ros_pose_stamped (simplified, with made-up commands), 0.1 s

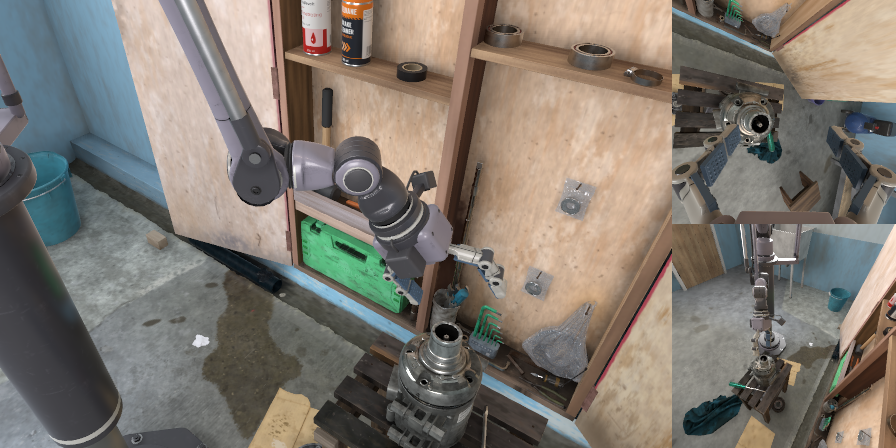R 577 -89 728, 56 -8 -82, 70 -48 52, 106. Camera 364 -499 1197, 10 77 -63, 99 -14 0
pose: {position: {x: 0.5772, y: -0.0890, z: 0.7281}, orientation: {x: 0.829, y: 0.474, z: 0.234, w: 0.183}}
gripper: {position: 0.1060}

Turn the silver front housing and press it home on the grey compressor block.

pose: {position: {x: 0.5772, y: -0.0890, z: 0.7211}, orientation: {x: 0.837, y: 0.479, z: 0.206, w: 0.165}}
gripper: {position: 0.0949}
